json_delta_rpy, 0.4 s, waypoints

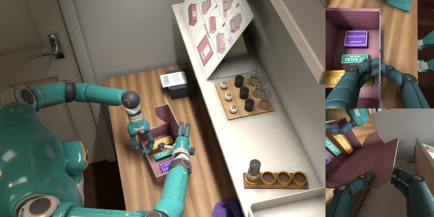R 550 4 245, 39 82 -41, 29 32 90, 31, tips 0 -24 145, 12 25 147, -12 22 146. L 416 106 56, -1 -50 -87, -100 5 -2, 0, tips 0 7 144, 12 -7 146, -12 -6 144. Base. Camera 218 -876 1595, 18 59 -79, 93 -36 -6

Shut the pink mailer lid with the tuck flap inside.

{"right": {"position": {"x": -6.6, "y": 27.8, "z": -16.6}, "rotation": {"roll": -16.5, "pitch": -20.1, "yaw": 4.0}, "grip": 0.31, "thumb": {"thumb_x": 0.0, "thumb_y": -5.5, "thumb_z": 1.0}, "index": {"index_x": 0.0, "index_y": 1.4, "index_z": -0.1}, "middle": {"middle_x": 0.0, "middle_y": 4.4, "middle_z": 0.0}}, "left": {"position": {"x": -3.5, "y": 0.4, "z": -12.9}, "rotation": {"roll": 0.6, "pitch": 1.0, "yaw": -0.5}, "thumb": {"thumb_x": 0.0, "thumb_y": -21.9, "thumb_z": -12.4}, "index": {"index_x": 0.0, "index_y": 19.7, "index_z": -9.9}, "middle": {"middle_x": 0.0, "middle_y": 14.9, "middle_z": -6.5}}, "base": {"forward": 0.2, "left": 0.2, "turn_left": 0.0}}
